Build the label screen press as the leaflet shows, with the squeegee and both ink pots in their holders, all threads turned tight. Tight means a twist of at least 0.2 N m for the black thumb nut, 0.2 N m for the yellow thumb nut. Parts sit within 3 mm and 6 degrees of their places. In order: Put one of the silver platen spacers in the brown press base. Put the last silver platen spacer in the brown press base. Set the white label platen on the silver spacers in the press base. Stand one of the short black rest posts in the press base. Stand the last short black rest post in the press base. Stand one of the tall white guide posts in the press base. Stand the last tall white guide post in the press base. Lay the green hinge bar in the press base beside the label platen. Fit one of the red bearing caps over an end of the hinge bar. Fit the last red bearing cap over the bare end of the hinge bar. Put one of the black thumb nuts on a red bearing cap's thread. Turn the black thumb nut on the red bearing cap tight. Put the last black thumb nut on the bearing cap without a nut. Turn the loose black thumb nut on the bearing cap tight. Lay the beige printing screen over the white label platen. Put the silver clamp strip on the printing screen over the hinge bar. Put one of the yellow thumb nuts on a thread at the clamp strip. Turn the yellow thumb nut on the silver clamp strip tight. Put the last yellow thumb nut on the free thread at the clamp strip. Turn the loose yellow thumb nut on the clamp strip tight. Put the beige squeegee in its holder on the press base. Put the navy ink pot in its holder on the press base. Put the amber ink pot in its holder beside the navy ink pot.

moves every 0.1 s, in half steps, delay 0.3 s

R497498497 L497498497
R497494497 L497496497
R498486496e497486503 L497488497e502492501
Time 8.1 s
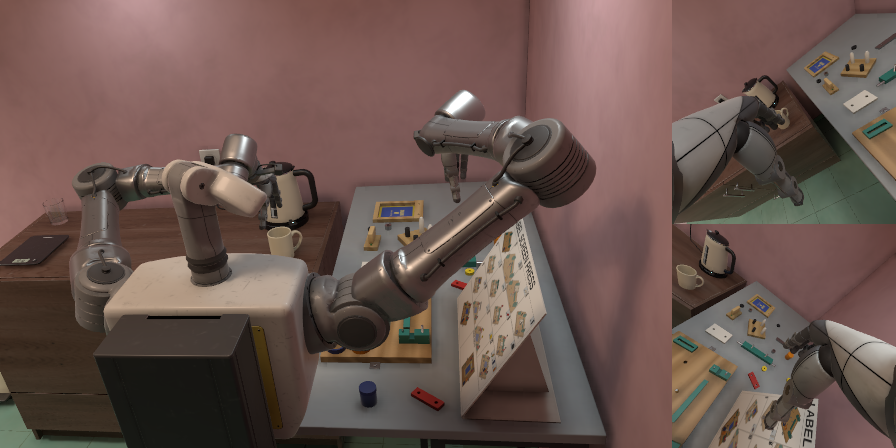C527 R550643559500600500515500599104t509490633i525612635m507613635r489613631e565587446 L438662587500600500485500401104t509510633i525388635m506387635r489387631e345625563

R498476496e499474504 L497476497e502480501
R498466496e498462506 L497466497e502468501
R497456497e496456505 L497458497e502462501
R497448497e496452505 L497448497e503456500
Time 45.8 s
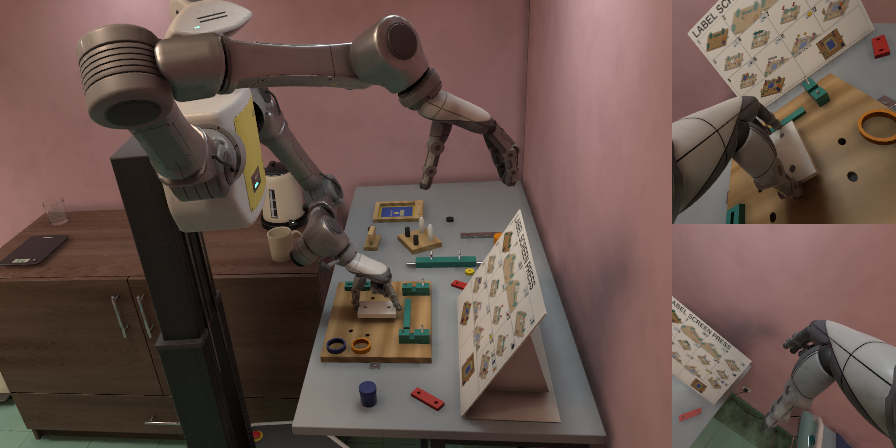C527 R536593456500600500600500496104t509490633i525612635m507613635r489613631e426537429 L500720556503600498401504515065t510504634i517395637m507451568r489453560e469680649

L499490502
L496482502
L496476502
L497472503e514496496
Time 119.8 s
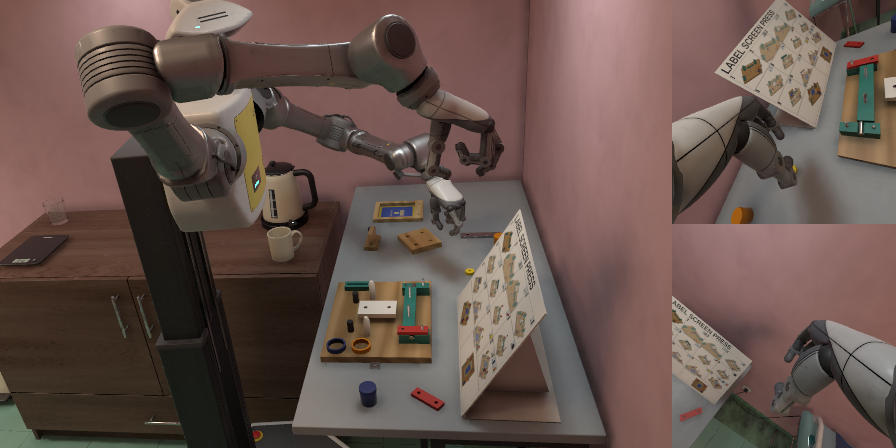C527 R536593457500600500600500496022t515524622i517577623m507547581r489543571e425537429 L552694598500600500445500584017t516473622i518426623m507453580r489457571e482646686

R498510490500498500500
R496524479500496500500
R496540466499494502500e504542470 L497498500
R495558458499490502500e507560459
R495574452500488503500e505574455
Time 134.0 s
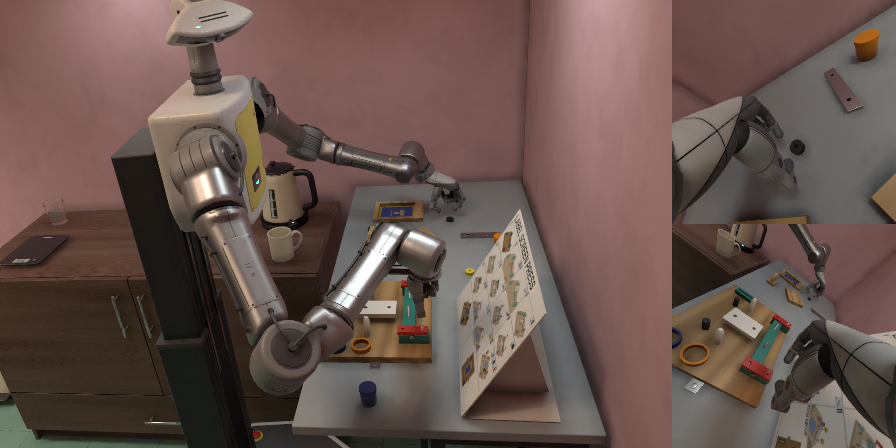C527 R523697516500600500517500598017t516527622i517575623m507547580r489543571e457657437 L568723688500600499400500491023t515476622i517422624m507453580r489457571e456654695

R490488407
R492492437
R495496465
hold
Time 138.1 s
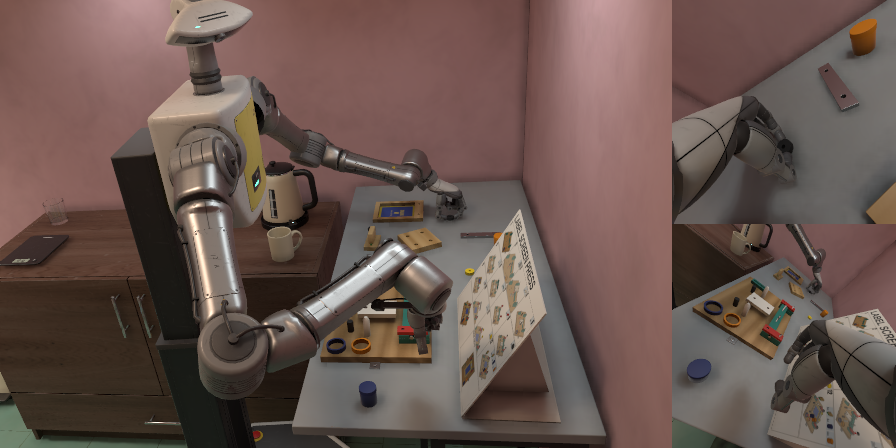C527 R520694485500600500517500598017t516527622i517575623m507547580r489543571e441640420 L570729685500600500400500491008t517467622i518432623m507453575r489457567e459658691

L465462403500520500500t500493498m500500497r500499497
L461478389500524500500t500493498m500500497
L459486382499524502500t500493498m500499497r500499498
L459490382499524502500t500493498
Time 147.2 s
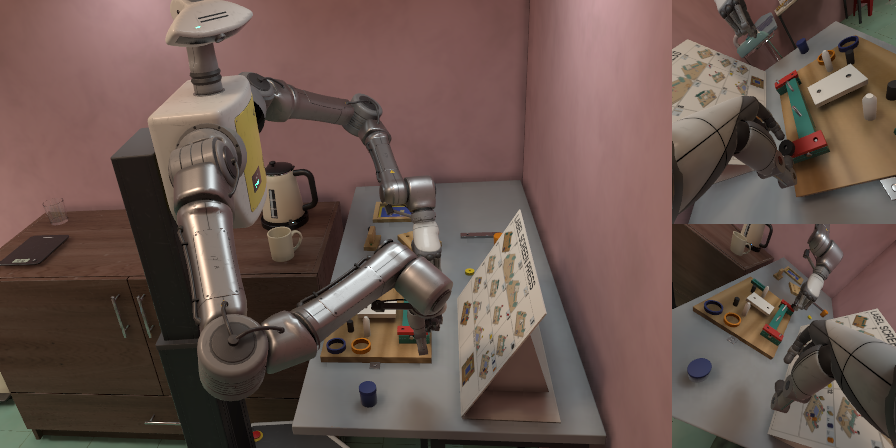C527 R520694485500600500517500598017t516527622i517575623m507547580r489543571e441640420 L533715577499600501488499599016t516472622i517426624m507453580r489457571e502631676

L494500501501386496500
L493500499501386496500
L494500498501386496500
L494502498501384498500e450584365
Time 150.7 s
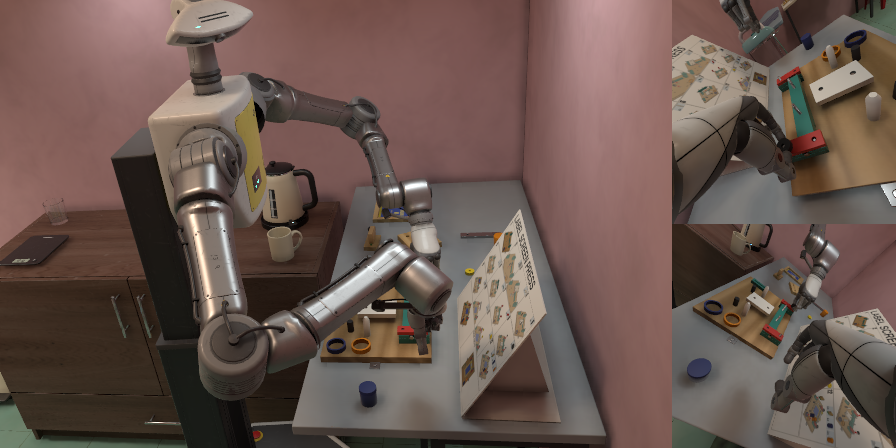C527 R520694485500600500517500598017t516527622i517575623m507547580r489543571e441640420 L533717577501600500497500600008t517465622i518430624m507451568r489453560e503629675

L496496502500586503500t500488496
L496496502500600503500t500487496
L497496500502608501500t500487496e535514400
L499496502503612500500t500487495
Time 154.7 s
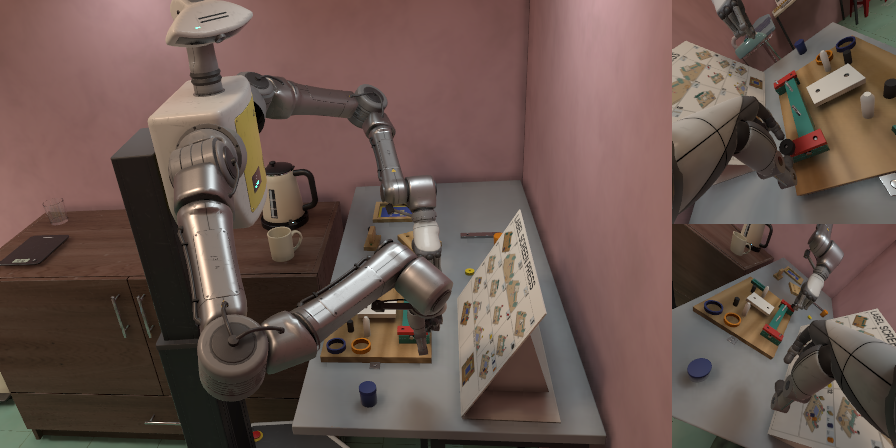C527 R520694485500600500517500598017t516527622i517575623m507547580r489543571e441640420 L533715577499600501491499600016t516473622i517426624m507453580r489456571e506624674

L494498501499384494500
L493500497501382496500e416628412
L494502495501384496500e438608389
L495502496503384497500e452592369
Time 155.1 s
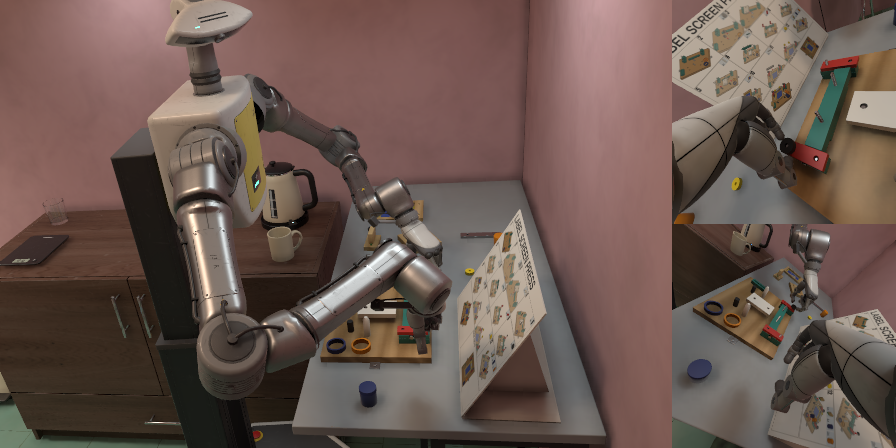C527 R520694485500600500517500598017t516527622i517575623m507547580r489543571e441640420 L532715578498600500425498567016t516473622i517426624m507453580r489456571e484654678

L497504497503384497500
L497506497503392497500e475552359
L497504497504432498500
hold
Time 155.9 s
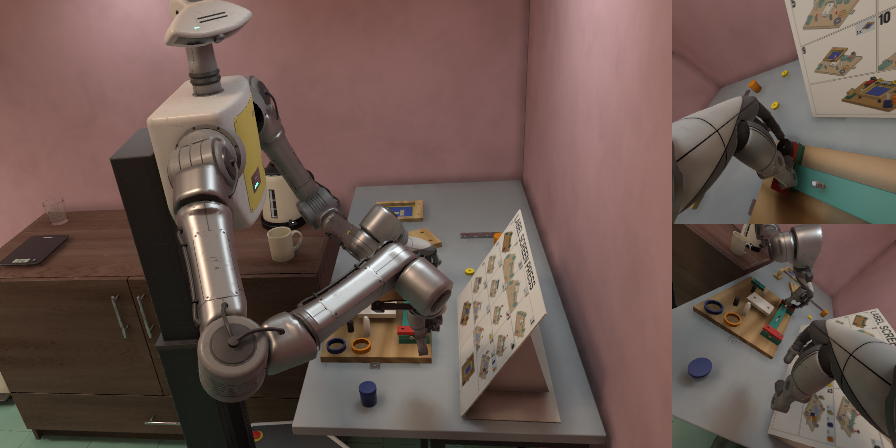C527 R520694485500600500517500598017t516527622i517575623m507547580r489543571e442640420 L532717577500600500415500447017t516473622i517426624m507453580r489456571e464685637

hold
L500498500
L500498500
hold
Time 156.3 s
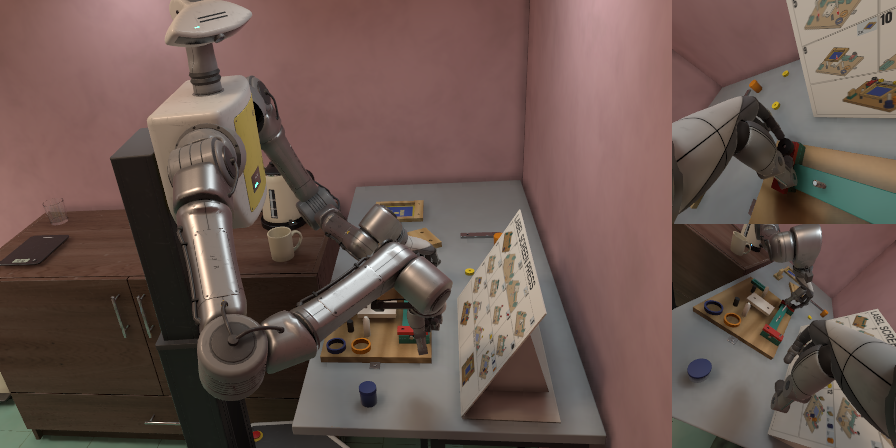C527 R520694485500600500517500598017t516527622i517575623m507547580r489543571e442640420 L532717577500600500415500447017t516473622i517426624m507453580r489456571e464685637

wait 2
Lt500497500i500504500
Lt501494501i501505500
Lt502491501i501506500
Lt501495500i500501500
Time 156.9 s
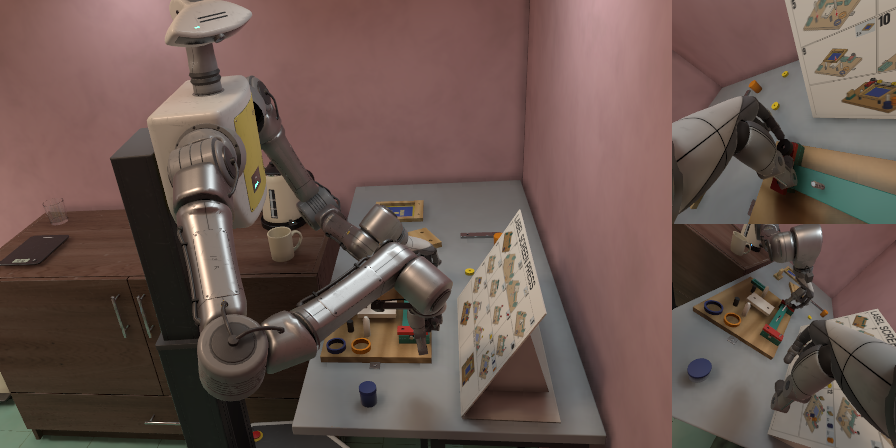C527 R520694485500600500517500598017t516527622i517575623m507547580r489543571e442640420 L532717577500600500415500447016t516472622i517426624m507453580r489456571e465685637

Li500504499
Lt501492497i502509496m500500498r500500498
Lt501487495i503515493m500500496r500500497
Lt501486495i503516493r500500497
L496498502500512500500t501485495m500500497r500500497
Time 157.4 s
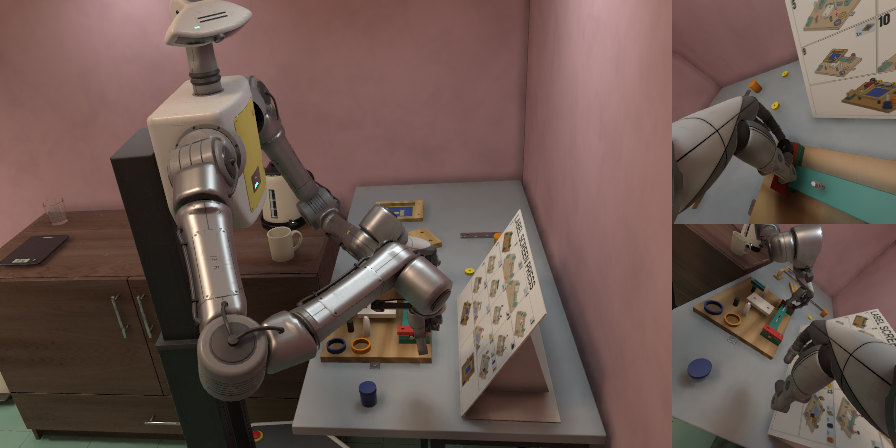C527 R520694485500600500517500598017t516527622i517575623m507547580r489543571e442640420 L532717576500600500415500447010t517467623i518429624m507453580r489456571e465685637

L496498502500534500500t501485495m500500497r500500497
L496498502500562500500t501486495m500500497r500500497
L496496505499590502500t501486495m500500497r500500497e527454614
L498496506499606502500t501486495m500500497r500499497
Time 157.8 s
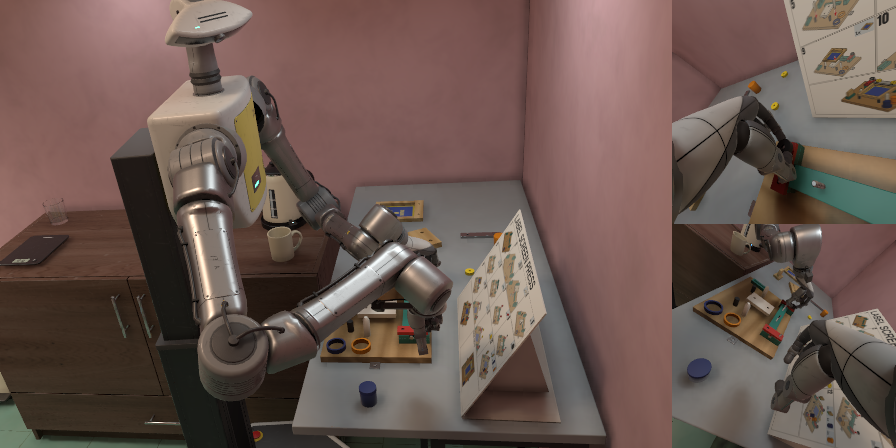C527 R520694485500600500517500598017t516527622i517575623m507547580r489543571e442640420 L532717577500600500413500450008t517466622i518431623m507453576r489456568e465685638

L499496504497612500500t501486495m500500497r500499497e548414626
L501496506497614500500t501486495m500500497
L502496507499612502500t501486495m500499498r500499498
L501496506497612503500t501486495m500499498e596362562
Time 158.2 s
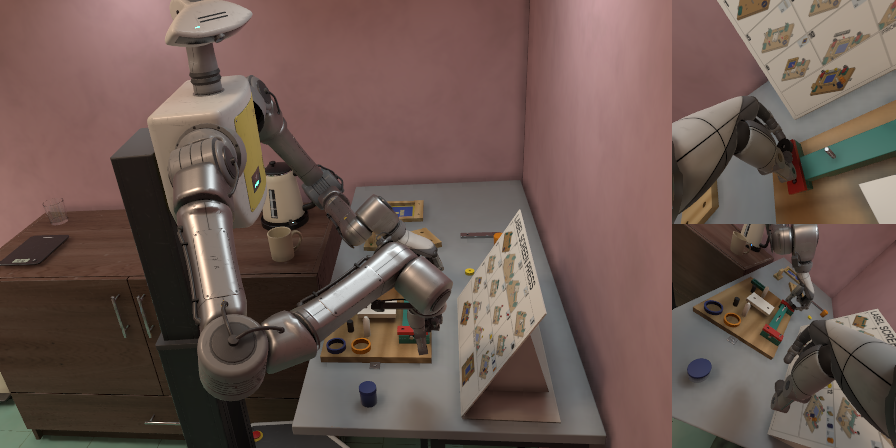C527 R520694485500600500517500598017t516527622i517575623m507547580r489543571e441640420 L532717577500600501400500509007t517466622i518431624m507453572r489456564e470676659

L502496504497610503500t501486495m500499499r500499499
L502496504497600503500t501486495m500499499r500499499
L500496503497586503500t501486496
L500496503497570503500t501486496
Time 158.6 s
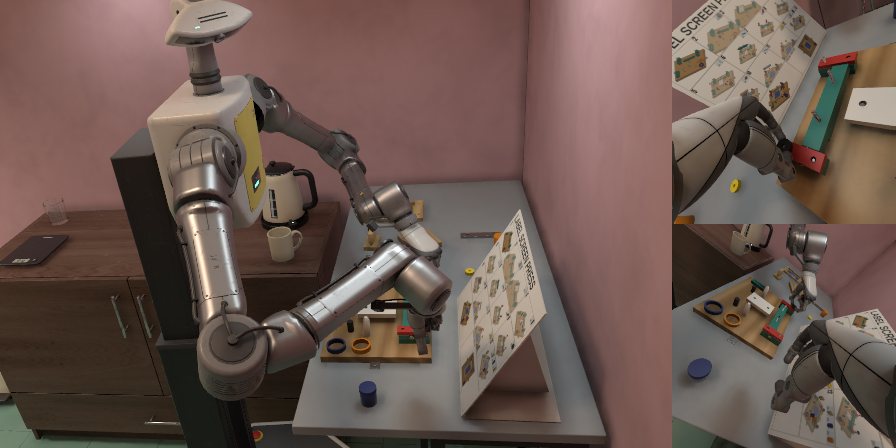C527 R520694485500600500517500598017t516527622i517575623m507547580r489543571e441640420 L532717577500600502442499582008t517466622i518431624m507452568r489455561e486651678

L497496500499556502500t501486496
L496496502502554501500t501486495
L496496502502560501500t501486495
L496496502502574501500t501486495
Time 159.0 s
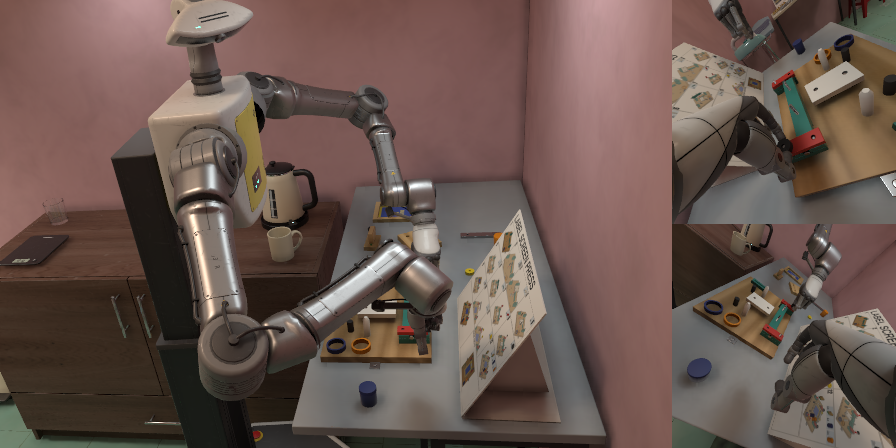C527 R520694485500600500517500598017t516527622i517575623m507547580r489543571e441640420 L533717577500600500504500600008t517466622i518431624m507451567r489454560e509621672

L496496502500592503500t501486495
L497498500500604503500t501486495e525532415
L497498500500610500500t501486495
L497498500501614498500t501486495e528508394
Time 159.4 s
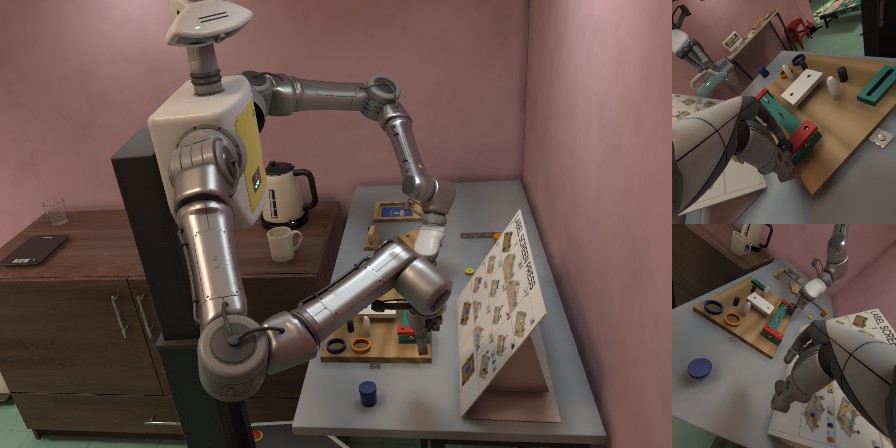C527 R520694485500600500517500598017t516527622i517575623m507547580r489543571e441640420 L533717577501600500549499587008t517466622i518431624m507451567r489454560e516616662

L499498502503614500500t501486495
L499498502503612500500t501486495e517500399
L497498503501612498500t501486495
L497498503503612497500t501486495e509486425
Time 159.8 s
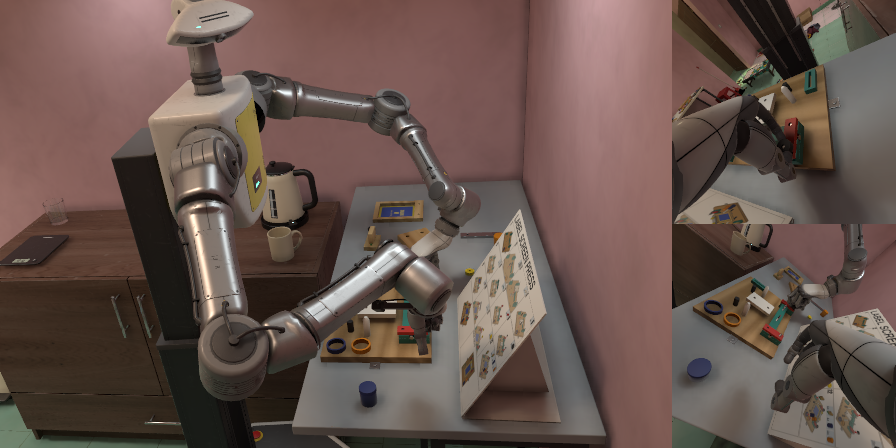C527 R520694485500600500517500598017t516527622i517575623m507547580r489543571e441640420 L533717576500600499597500524008t517466622i518431624m507451567r489454560e521621643

L496498502503612497500t501486495
L496498502503614497500t501485495e506478451
L497498503500614497500t501485495
L497498503500588497500t501485495
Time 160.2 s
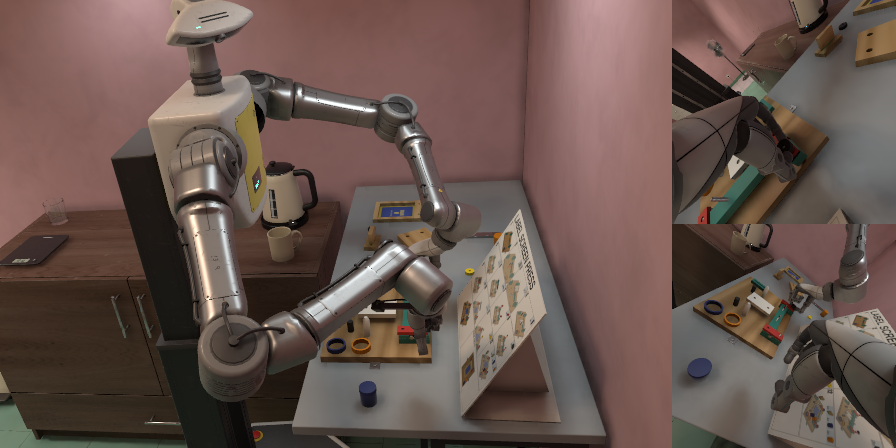C527 R520694485500600500517500598017t516527622i517575623m507547580r489543571e441640420 L532717576499600499583500444008t517466622i518431624m507451567r489454560e524620626

L497498503501542498500t501485495
L499498502t501485495
Lt501485495
Lt501485495
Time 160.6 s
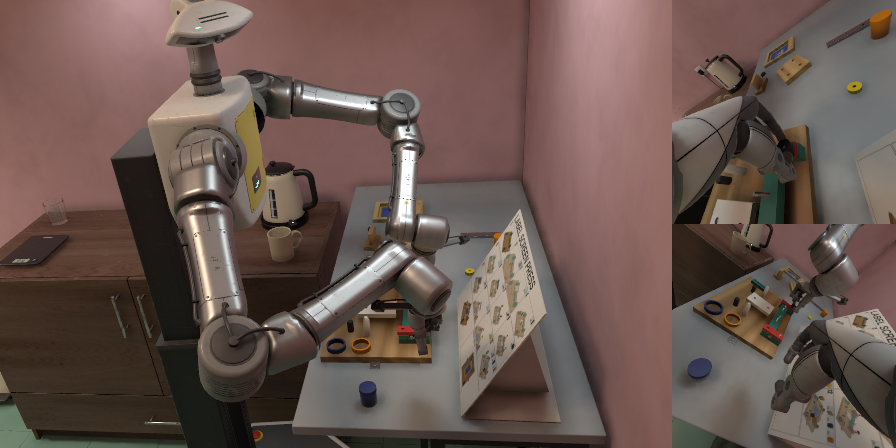C527 R520694485500600500517500598017t516527622i517575623m507547580r489543571e441640420 L532717576499600500519500402008t517466622i518432624m507451567r489454560e525615619

Lt501485495
L499498502498500499500t501485495
L499498504t501485495
Lt501485495
Lt501485495
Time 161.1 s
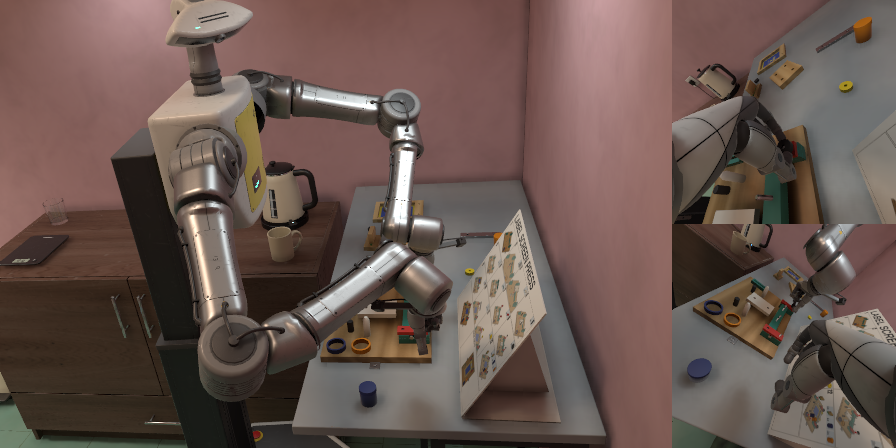C527 R520694485500600500517500598017t516527622i517575623m507547580r489543571e441640420 L532717576499600501514501401008t517466622i518431624m507451567r489454560e525615618

Lt501485495
Lt501485495
Lt501489496i502511496
L497496503500494500500t500496499i500504499
L499494502500482500500t500501500i500499500
L499492502498446499500e499506504
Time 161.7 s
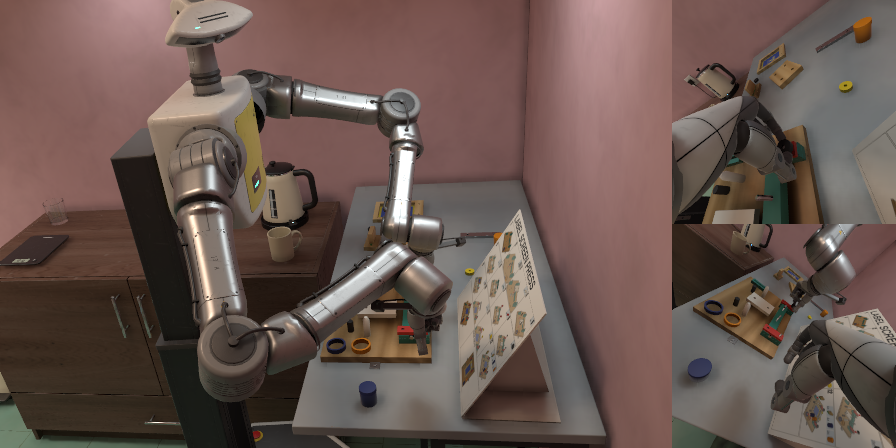C527 R520694485500600500517500598017t516527622i517575623m507547580r489543571e441640420 L532717576500600500514500401009t517466622i518432624m507451567r489454560e525615619

L499490502498410499500e497512516
L500492503500392500500t500501500i500499500e495520529
L500496503499388502500t500503500i500497500e494522539
L500500503499388502500t499505500i499495500m500501504r500501503
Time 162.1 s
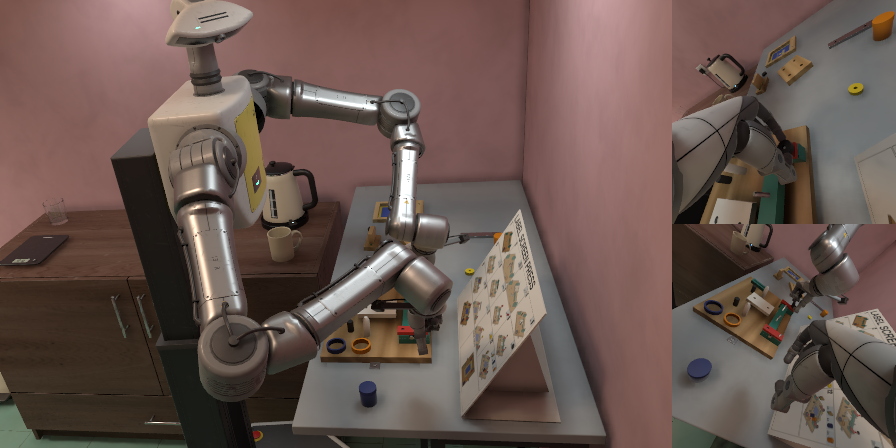C527 R520694485500600500517500598017t516527622i517575623m507547580r489543571e441640420 L532717576500600500533500406011t517468623i518430624m507451567r489454560e525615619

L499500504500388500500m500502507r500501506
L498498506498388499500t500502500i499499500m500502508r500501507e487508580
L496496505497386500500m500500507r500501506
L497496503497388500500m500500505r500501505e478500595
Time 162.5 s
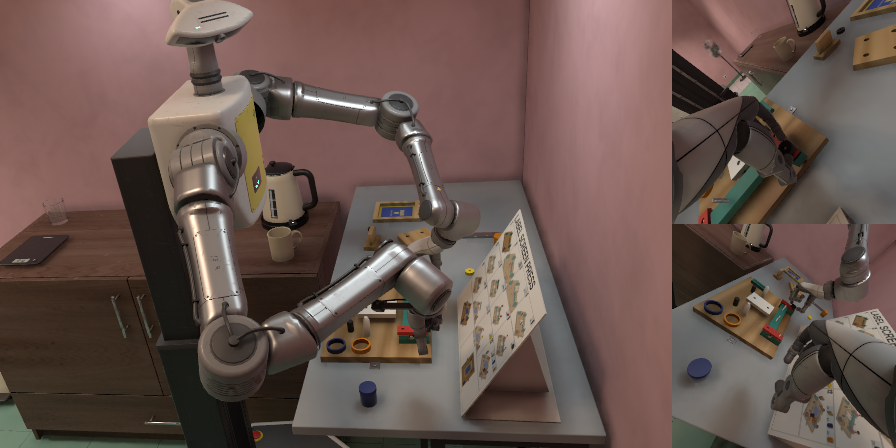C527 R520694485500600500517500598017t516527622i517575623m507547580r489543571e441640420 L533716576500600500592500461015t516471623i518427624m507452568r489454561e524619629

L496498505497388500500m500500504r500501504
L496498502497390500500e471484590
L496498502498396499500
L496498502498412499500
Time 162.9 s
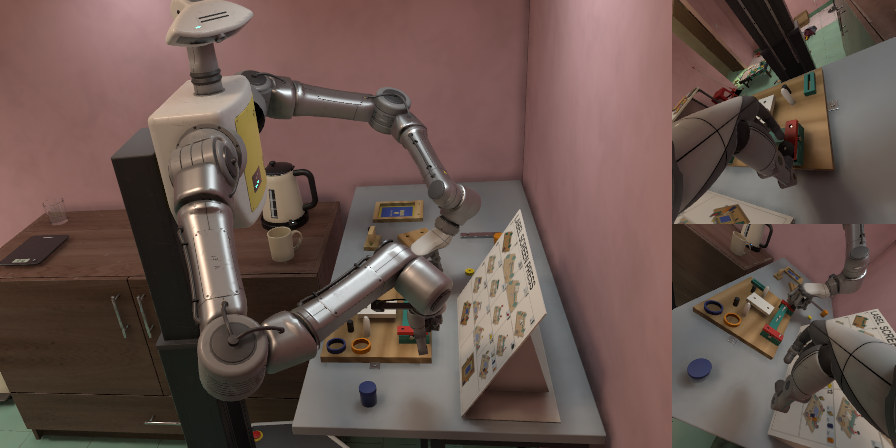C527 R520694485500600500517500598017t516527622i517575623m507547580r489543571e441640420 L533716577500600501591499542017t516473623i517426624m507453578r489456569e520620648

L496498502497428497500
L497498503497442497500
L496498502496450499500
L496500502496444499500
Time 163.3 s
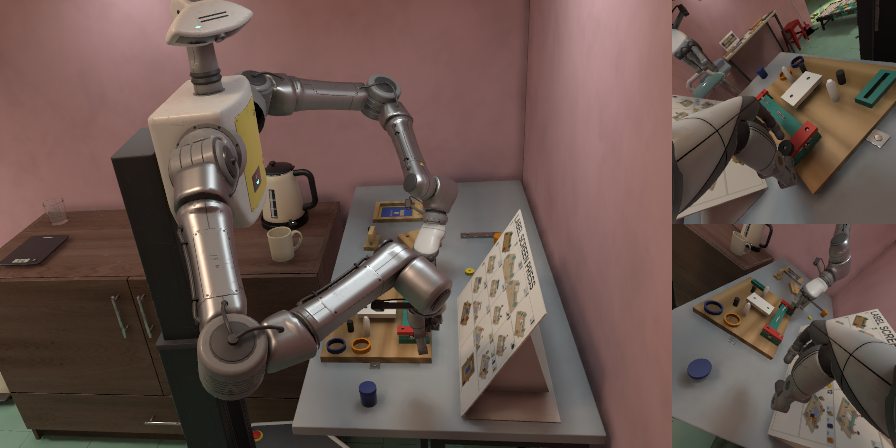C527 R520694485500600500517500598017t516527622i517575623m507547580r489543571e441640420 L533716577499600502536498593017t516473623i517426624m507453580r489456571e516614663

L496498505497430497500
L497498507500414497500
L497500507500398497500
L496500502498390496500
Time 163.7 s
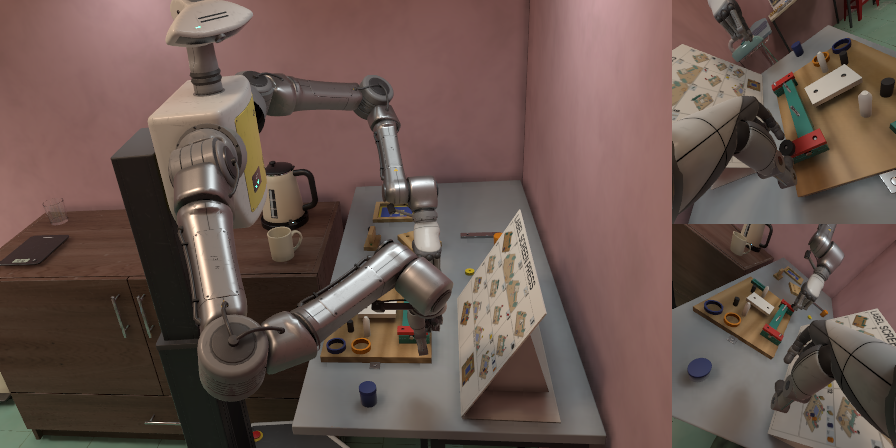C527 R520694485500600500517500598017t516527622i517575623m507547580r489543571e441640420 L533716577499600501494499600017t516473623i517426624m507453580r489456571e509620673

L494500498499386494500
L494500498501386496500e427624418
L494502498503386497500
L497506497503386497500e458592377
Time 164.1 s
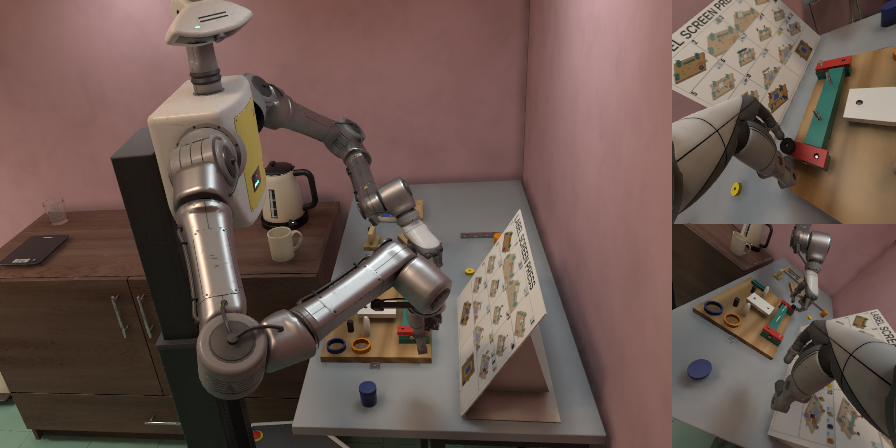C527 R520694485500600500517500598017t516527622i517575623m507547580r489543571e441640420 L532716578498600500430498572017t516473623i517426624m507453580r489456571e485652678

L498506496503396497500
L497502497503436497500
L496500499504476498500
hold
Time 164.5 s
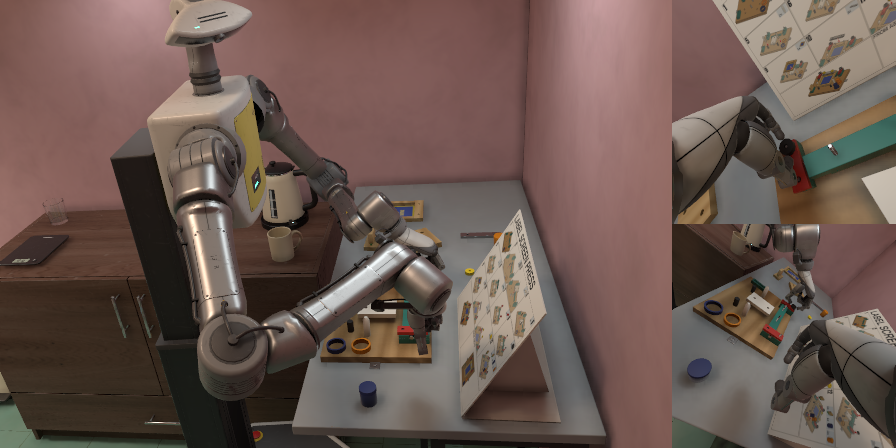C527 R520694485500600500517500598017t516527622i517575623m507547580r489543571e442640420 L532717577499600499400499494017t516473623i517426624m507453580r489456571e472676657

hold
L497498503500500500500t500498500i500502500
Lt501495500i501506500
Lt501495500
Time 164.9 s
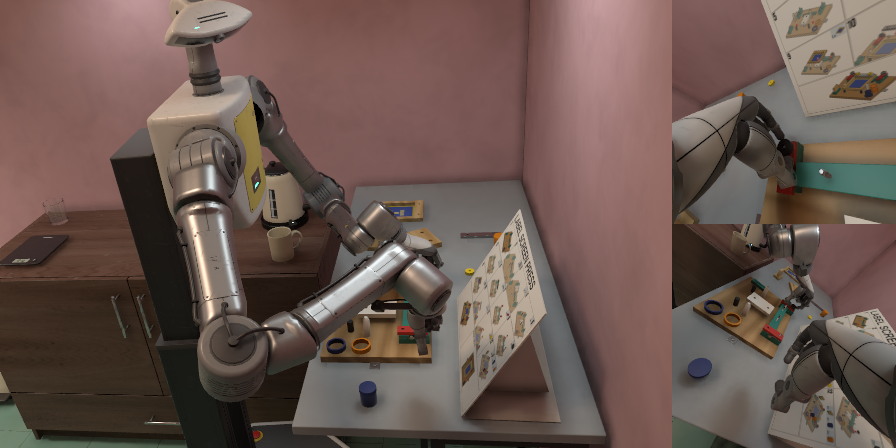C527 R520694485500600500517500598017t516527622i517575623m507547580r489543571e442640420 L532717577500600500406500466017t516473623i517426624m507453580r489456571e469681647

Lt501495500i501506500
Lt501494500i500501500
Lt500497499i500504498
Lt501492497i502509496m500500498r500500498
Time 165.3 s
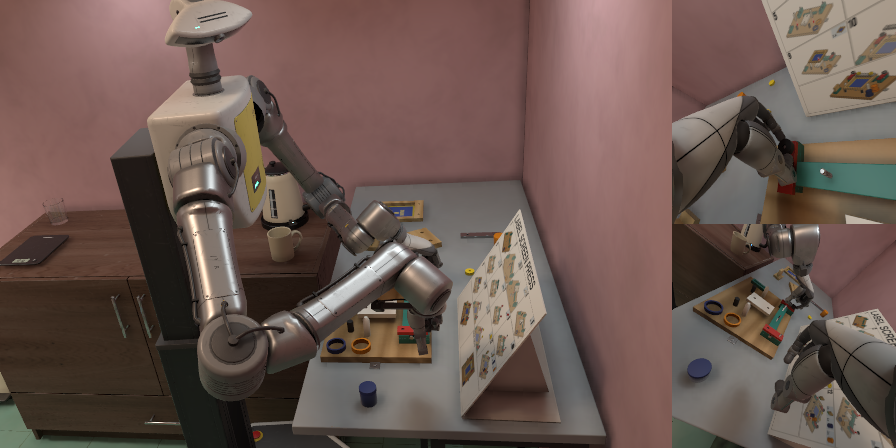C527 R520694485500600500517500598017t516527622i517575623m507547580r489543571e441640420 L532717577500600500406500466011t516469623i518430624m507453580r489456571e469681646

L499500502t501487495i503515493m500500496r500500497
L499498502498504499500t501486495i503516493r500500497
L497498500498522499500t501485495m500500496r500500497
L497498500500546500500t501485495m500500497r500500497e519472556
L497498503500576500500t501486495m500500497r500500497
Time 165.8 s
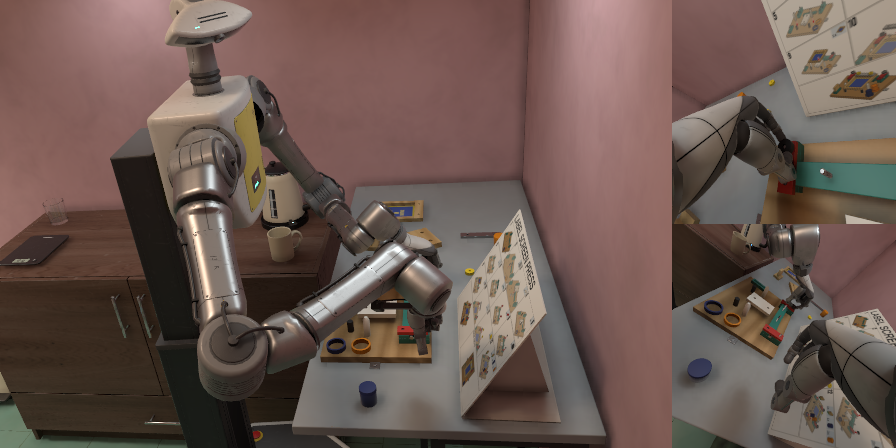C527 R520694485500600500517500598017t516527622i517575623m507547580r489543571e442640420 L532717577500600500406500466008t517466622i519431624m507453578r489456570e469681646

L497496503499600502500t501486495m500500497r500500497e538424610
L499496504499610502500t501486495m500500497r500499497
L499496504497610500500t501486495m500500497r500499497e561390593
L501496506497612500500t501486495m500500497r500499497
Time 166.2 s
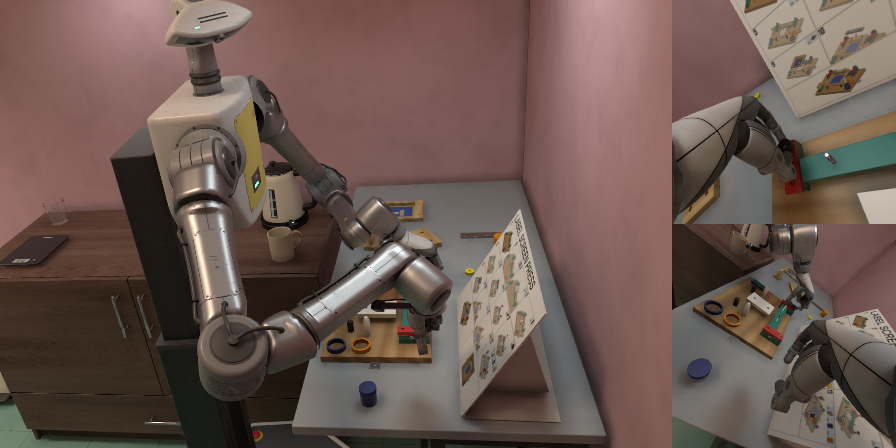C527 R520694485500600500517500598017t516527622i517575623m507547580r489543571e442640420 L532717577500600501400500499007t517466622i518432624m507453574r489456566e472675658

L502496504497610503500t501487496m500499498
L502496504497604503500t501487496m500499498r500499498
L500496503497592503500t501487496m500498499r499498499
L497496503497574503500t501487495m500499499
